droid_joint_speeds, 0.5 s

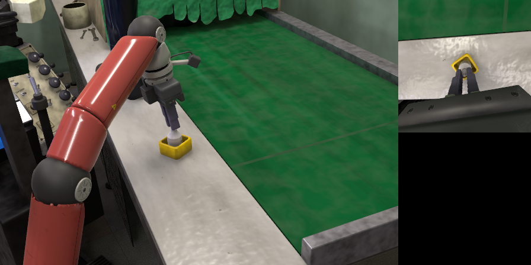R joints -26 16 18 52 -11 105 30, 445 267 882, 16 3 -99, 16 -99 0, 11. Torso joints 139. Camera 201 -648 1394, 28 82 -50, 93 -35 -7

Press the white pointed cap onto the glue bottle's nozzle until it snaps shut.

[-0.01, 0.00, 0.00, -0.05, -0.01, 0.03, 0.00, 0.40, 0.001]
